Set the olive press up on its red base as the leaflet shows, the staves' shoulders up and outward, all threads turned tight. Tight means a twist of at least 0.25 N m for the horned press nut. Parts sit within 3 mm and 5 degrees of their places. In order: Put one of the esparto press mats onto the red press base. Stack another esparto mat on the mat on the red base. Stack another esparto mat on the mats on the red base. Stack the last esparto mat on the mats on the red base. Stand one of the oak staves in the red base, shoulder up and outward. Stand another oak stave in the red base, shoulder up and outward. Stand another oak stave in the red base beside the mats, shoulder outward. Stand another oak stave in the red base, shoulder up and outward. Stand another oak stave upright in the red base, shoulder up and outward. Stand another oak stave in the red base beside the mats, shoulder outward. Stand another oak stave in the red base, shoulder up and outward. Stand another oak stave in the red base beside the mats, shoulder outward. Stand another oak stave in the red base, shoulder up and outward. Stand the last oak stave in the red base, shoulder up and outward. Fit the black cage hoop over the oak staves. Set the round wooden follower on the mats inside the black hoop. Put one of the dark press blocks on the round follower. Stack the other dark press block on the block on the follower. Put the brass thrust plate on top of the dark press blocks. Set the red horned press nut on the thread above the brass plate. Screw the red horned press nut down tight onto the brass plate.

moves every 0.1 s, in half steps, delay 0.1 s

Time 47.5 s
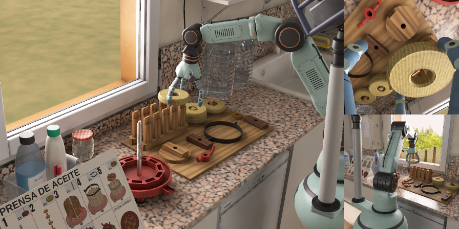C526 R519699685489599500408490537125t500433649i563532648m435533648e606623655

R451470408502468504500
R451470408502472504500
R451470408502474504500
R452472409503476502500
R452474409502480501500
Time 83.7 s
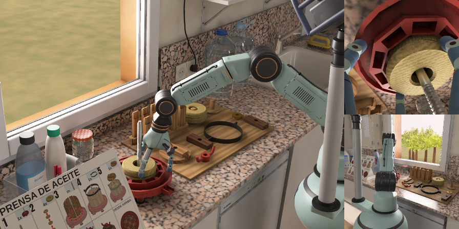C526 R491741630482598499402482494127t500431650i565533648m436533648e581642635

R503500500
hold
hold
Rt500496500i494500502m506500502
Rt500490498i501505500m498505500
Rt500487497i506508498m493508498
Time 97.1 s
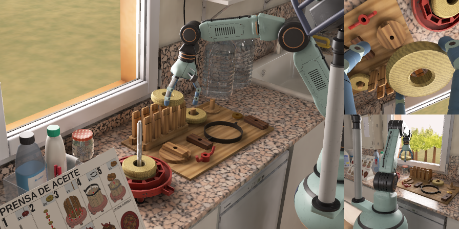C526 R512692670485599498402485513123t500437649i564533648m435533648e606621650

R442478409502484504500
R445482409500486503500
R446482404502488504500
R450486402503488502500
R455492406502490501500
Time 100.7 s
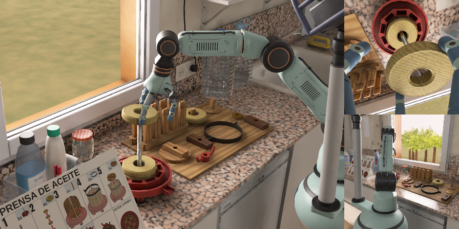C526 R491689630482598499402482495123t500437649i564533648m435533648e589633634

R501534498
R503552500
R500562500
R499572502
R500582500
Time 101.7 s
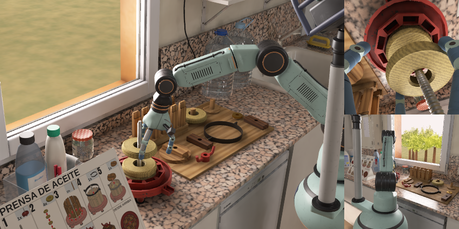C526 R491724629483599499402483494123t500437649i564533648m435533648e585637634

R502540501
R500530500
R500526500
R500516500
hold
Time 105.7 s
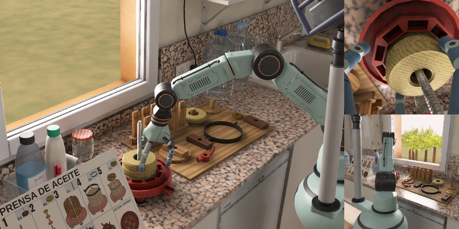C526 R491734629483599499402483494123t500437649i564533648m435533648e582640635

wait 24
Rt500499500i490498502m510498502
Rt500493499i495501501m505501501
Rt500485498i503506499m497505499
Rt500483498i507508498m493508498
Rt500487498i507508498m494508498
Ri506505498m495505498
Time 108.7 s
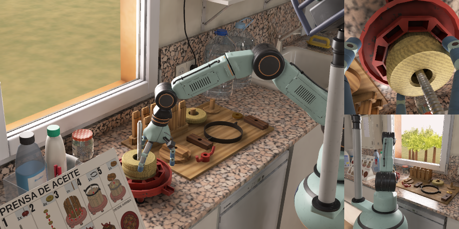C526 R491734629483599499402483494142t500421647i569539647m430539647e582640635

Rt500497499i502502499m499502499
hold
hold
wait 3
R504478501t500498499i502501499m497501499
R509456504
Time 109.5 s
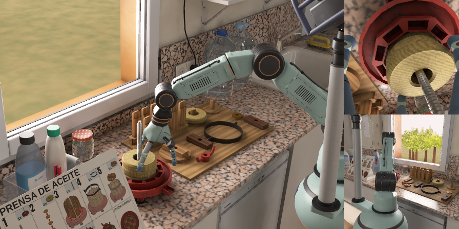C526 R491734629483599499402483494142t500417646i572542646m428542646e582640635

R518448526t500498499
R526454553502502501500m499500499
R534462576503502500500
R542470589504502498500
R547478596504502498500
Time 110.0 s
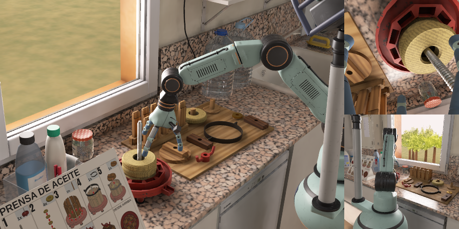C526 R497722640482598500402482495142t500414645i574543645m426543645e590632639

R549482597504504498500
R547484596502504497500
R549486597504504495500
R550490598504504495500
R550492598504504495500
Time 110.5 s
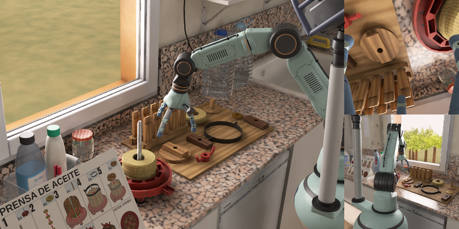C526 R510717666484599503401484497142t500414645i574543645m425543644e599625648

R549494597504504495500
R547496596502506494500
R549500599502506494500
R547502598502504494500
R547506598499504494500
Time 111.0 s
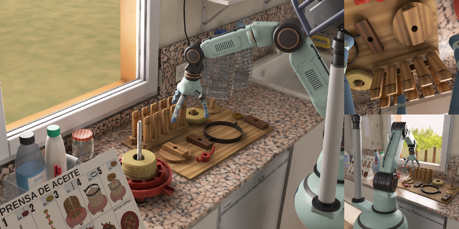C526 R523716692489599505401489501142t500414645i574543645m425543644e605624657

R546510597499506494500
R542516599499506494500
R539518600499504494500
R538524601497504493500
R536528600497504493500
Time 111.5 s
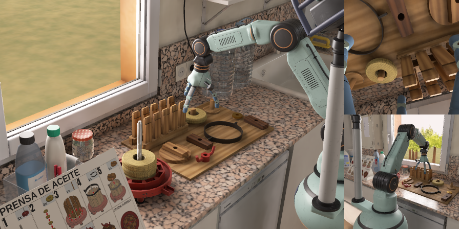C526 R535719719494600504400494505142t500414645i574543645m425543644e606628669

R533534601499504494500
R527540596498502496500
R524550594498502496500
R520556586498502496500
R515556565
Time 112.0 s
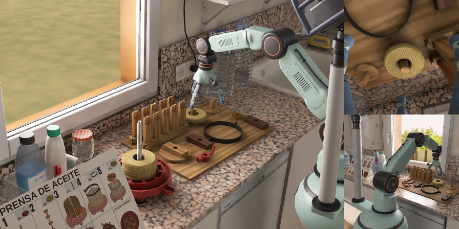C526 R543729745499600501400499508142t500414645i574543645m425543644e603642686

R508550540500502500500
R503530520
R501510506
hold
hold
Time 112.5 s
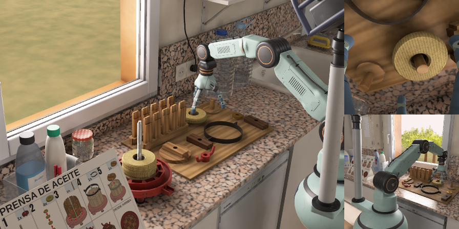C526 R546739756500600500400500510142t500414645i574543645m425543644e601653693

R501518496
R502536494
R504546495
R502544497500498500500
R501536498
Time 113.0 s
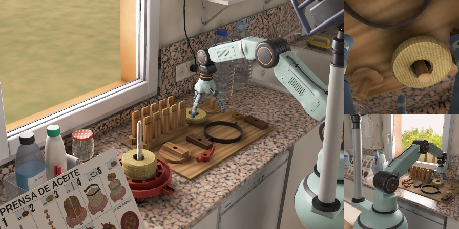C526 R546744755500600500400500510142t500414645i574543645m425543644e600654694

R501526498
R500514500
hold
hold
Rt500507502i495497502m504498502
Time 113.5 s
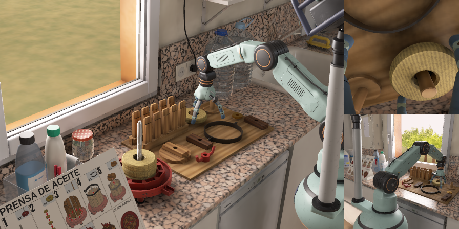C526 R546752754500600500400500509142t500414645i574543645m425543644e600656694

Rt500508502
Rm504498502
Rt500502500i495497500m503498501
Rt500504500m506497501
Rt500503500i496498500
Rt500504500i501500500m500501500
Rm499501500
Rt500502500
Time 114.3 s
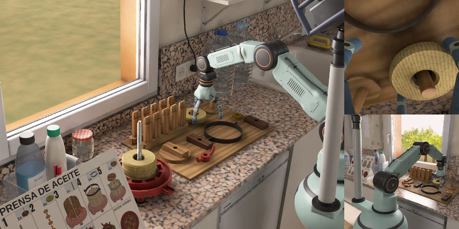C526 R546752754500600500400500509138t500426647i567538646m431539646e600656694

Rt500503500i499500500
hold
Rt500502500
Rt500501500
Rt500499501i495497502m505497502
Rt500503502i490495503m510494504
Rt500507502i486492503m514492504
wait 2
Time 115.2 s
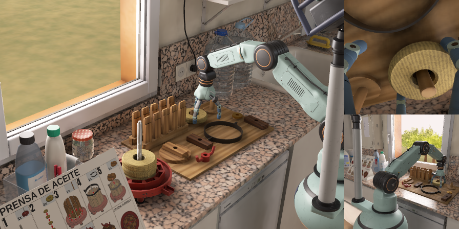C526 R546751754500600500400500509128t500434649i565535647m433536648e600656694

Ri488496503
hold
hold
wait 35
R500482500
R500464500
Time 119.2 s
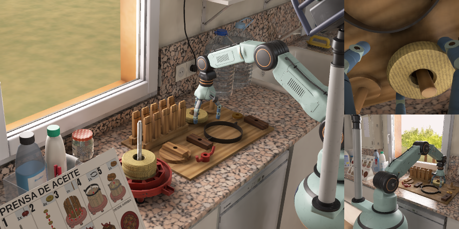C526 R546751754500600500400500509123t500437649i563532648m434534648e600656694

R500450500
R501448498
R501450498
R502448497
R511436485
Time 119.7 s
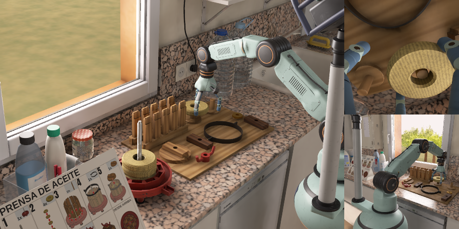C526 R546740754500600500400500509123t500436649i563532648m434534648e601651692

R518424471
R523420450499500502500
R525424432498498503500
R517430418498496503500
R506436410498496503500
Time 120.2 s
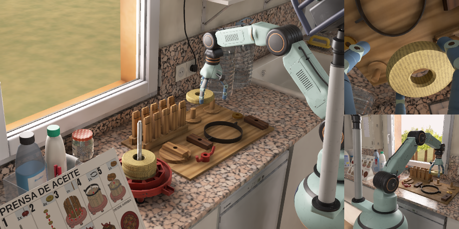C526 R551721744499600500400499508122t500437649i563532648m435534648e608635683

R492444405498496506500
R483452404498496506500
R473458404498496506500
R465462405498496506500
R456466407498496506500
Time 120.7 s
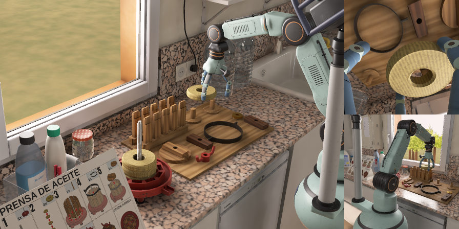C526 R548707719494600499400494505122t500436649i563532648m435534648e616621666

R452468406498496506500
R448472408498496506500
R447474410499496504500
R444476410499496504500
R441476411498496506500
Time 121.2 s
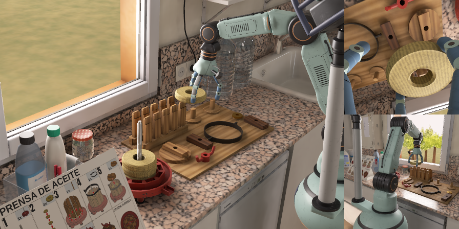C526 R535699694489599499401489501122t500436649i563532648m435534648e617617655

R440478412498496506500
R439478414499496504500
R437478413499496504500
R436478412501496506500
R437482413
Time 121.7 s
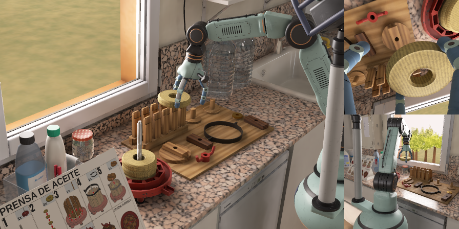C526 R519693670486599498401486497122t500436649i563532648m435534648e611618648

R437480413499498504500
R438482416
R439484414500498503500
R438488411500498503500
R440490412500498503500
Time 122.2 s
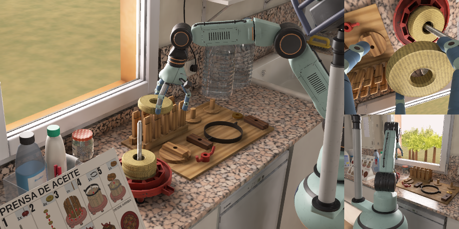C526 R504688649484599499401484496122t500436649i563532648m435534648e599625641

R453502432
R469514451
R484512474
hold
hold
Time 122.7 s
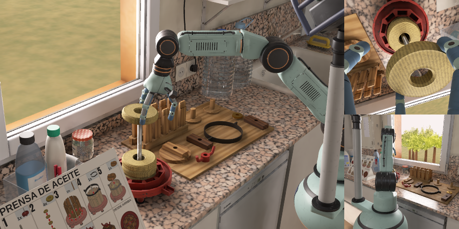C526 R491689630483599499402483495122t500437649i563532648m435534648e588634634

hold
hold
hold
hold
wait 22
R500516500
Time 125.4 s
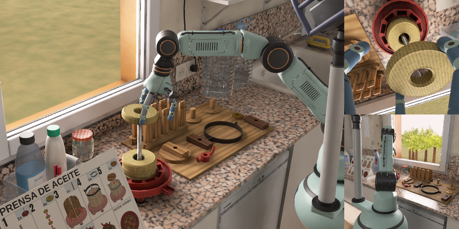C526 R491689630483599499402483495122t500436649i563532648m435534648e588633634

R501536498
R501556498
R500570500
R499582502
R500586500
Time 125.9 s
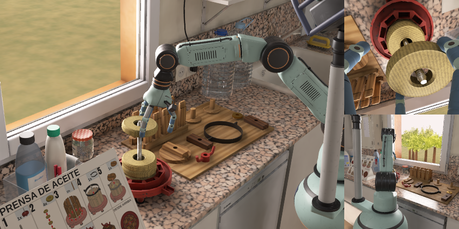C526 R491703630483599499402483495122t500436649i563532648m435534648e588633634

R500586500
R500580500
R500562500
R500544500
R500532500
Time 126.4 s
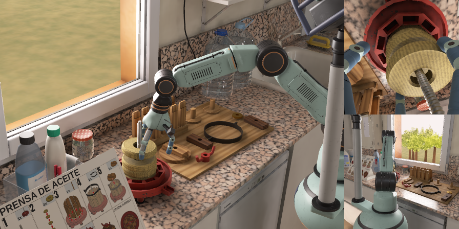C526 R491723630483599499402483495122t500436649i563532648m435534648e585637635

R500528500
R500516500
R500504500
hold
hold
hold
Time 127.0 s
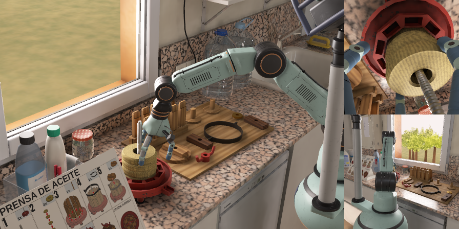C526 R491728630483598499402483495122t500436649i563532648m435534648e584638635

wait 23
R503498500
hold
hold
R502500501
hold
hold
Rt500495500i494501501m506500502
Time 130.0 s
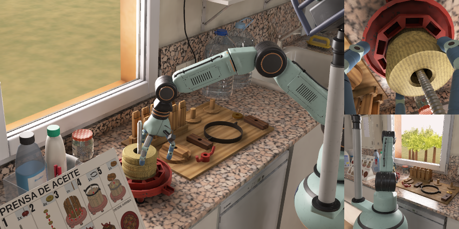C526 R491728630483599499402483495122t500436649i563532648m435534648e584638635

Rt500487499i503506500m499505500
R500500500t500483498i509509498m494507498
Rt500486497i509509497m494507497
Rt500492498m495505498
Ri502502499
Rm499501500
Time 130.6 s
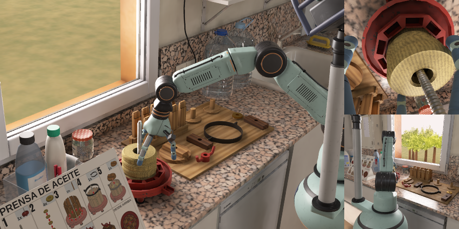C526 R491728630483598499402483495142t500418646i572541646m429541646e584638635

hold
hold
R504478501t500513501i490494501m512493501
R511458505
R522454524t500512500i489494500m510494500
R531464549500502500500t500507499i491495499m508495499
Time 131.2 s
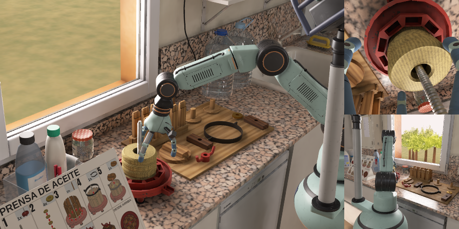C526 R492723630483598499402483495131t500427647i565537647m437537647e586636635

R542478575498506499500t500505499i491495499m509495499
R549490589500508497500t500505500i490494500m509495500
R553496595500510497500t500506500i489494500m510494500
R554500596498512496500t500507500i489494500m511494500
R554502596498516496500t500508500i489494500m510494500
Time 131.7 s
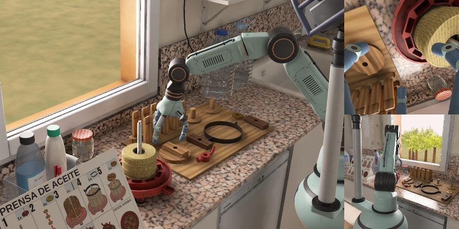C526 R504718650483599499401483500104t500436647i550529646m449529647e596627643

R553502595499518494500t500508500i489494500m510494500
R553500595497520493500t500508500i489494500m510494500
R553500595497524493500t500508500i490494500m510494500
R554500596497526493500t500509500i490494500m510494500
R553496595497528493500t500512500i490494500m511494500
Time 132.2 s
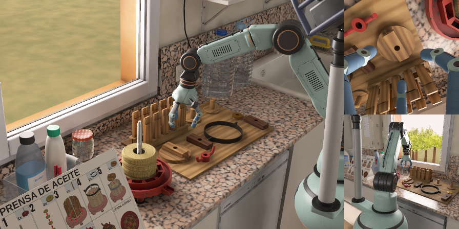C526 R518718676487599499402488518072t500449647i535520646m464521647e603624653

R551494593499528494500t500512500i496498500m505497500
R551494596500526493500t500512500i496498500m505497500
R554494596500524493500t500512500i497498500m503498500
R553494595499522494500t500502499i496498499m504497499
R553494595501518496500t500504498i491495497m509495497
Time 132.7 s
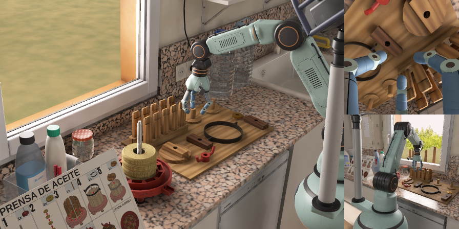C526 R533717701493600499409494541046t500466647i526515647m474515647e608624662

R554494596501516496500t500502500i499499500m502499500
R554496596500512497500t500506500i497498499m504498499
R554496596500510497500t500508499i495497498m506497498
R551496596501508498500t500499501i502501501m498501501
R551496593501506498500t500499501i504503502m495503502
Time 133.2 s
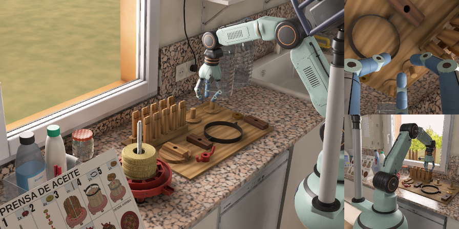C526 R547716727496600499416497554032t500473646i520511645m481511645e611627672

R544498579
R534500559i503502501
R518498530
hold
hold
